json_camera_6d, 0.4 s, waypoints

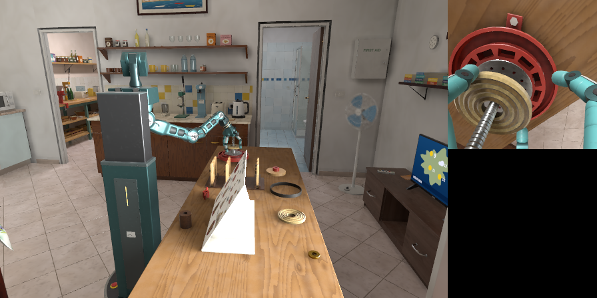R 45 -10 1970, 4 94 35, -100 6 -5, 114, tips 0 -72 151, 46 27 152, -61 35 151. Base. Camera 635, 0 -96 -28
{"arm": {"position": [0.045, -0.010, 1.970], "rotation": [0.068, 0.348, -0.935, -0.997, 0.061, -0.050], "gripper": 0.114, "thumb": [0.000, -0.072, 0.151], "index": [0.046, 0.027, 0.152], "middle": [-0.061, 0.035, 0.151]}, "base": [0.000, 0.000, 0.000]}

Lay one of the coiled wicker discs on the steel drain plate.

{"arm": {"position": [0.045, 0.026, 1.981], "rotation": [0.068, 0.350, -0.934, -0.997, 0.063, -0.049], "gripper": 0.103, "thumb": [0.000, -0.065, 0.152], "index": [0.051, 0.030, 0.152], "middle": [-0.052, 0.029, 0.152]}, "base": [0.000, 0.000, 0.000]}
